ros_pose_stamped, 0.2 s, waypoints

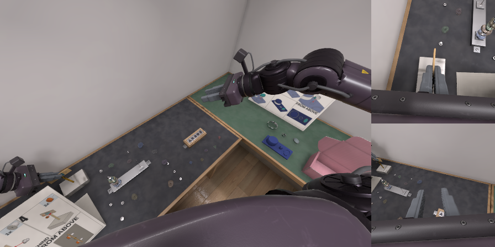R 472 -189 1279, 53 63 -57, 76 -64 0, 30. L 454 477 984, 29 -50 -82, -86 -50 0, 3. Base. Head -15 52. Camera 128 -17 1602, 59 -16 -79, -26 -97 0
right_pose: {position: {x: 0.4721, y: -0.1894, z: 1.2794}, orientation: {x: -0.804, y: -0.375, z: -0.418, w: 0.194}}
right_gripper: {position: 0.0301}
left_pose: {position: {x: 0.4538, y: 0.4770, z: 0.9844}, orientation: {x: 0.827, y: -0.475, z: 0.260, w: 0.151}}
left_gripper: {position: 0.0028}
base: {forward: 0.0000, left: 0.0000, turn_left: 0.000}
head: {pan: -0.261, tilt: 0.908}

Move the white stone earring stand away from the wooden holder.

right_pose: {position: {x: 0.4718, y: -0.1893, z: 1.2797}, orientation: {x: -0.804, y: -0.375, z: -0.419, w: 0.194}}
left_pose: {position: {x: 0.4557, y: 0.4759, z: 1.0061}, orientation: {x: 0.827, y: -0.474, z: 0.263, w: 0.151}}
left_gripper: {position: 0.0001}
